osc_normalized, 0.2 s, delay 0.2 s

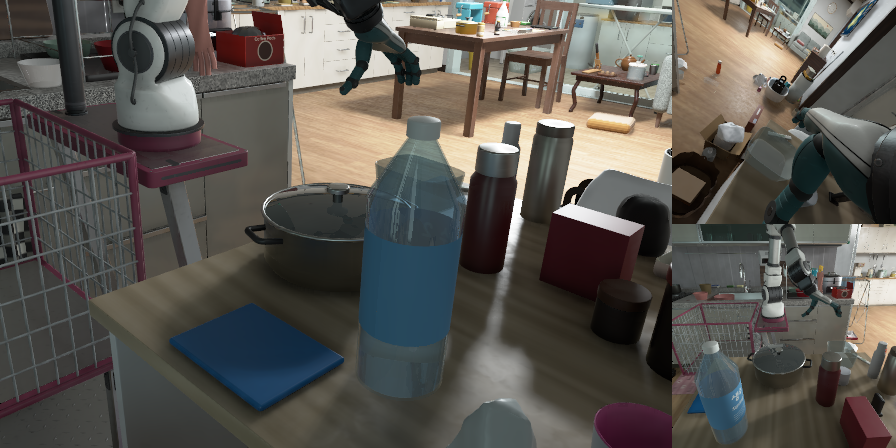R 506 -455 230, 1 0 -100, 100 0 1, 96, tips 15 -37 106, 21 130 107, 4 130 108, -13 130 105. Camera -367 -1179 452, 68 62 -39, 69 -72 4

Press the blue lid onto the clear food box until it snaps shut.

[-0.273, -0.130, -0.034, 0.013, -0.006, -0.001, -1.00, 0.000, 0.000, 0.000, 0.000, 0.000, 0.000, 0.000, 0.000, 0.000, 0.000, 0.000, 0.000]
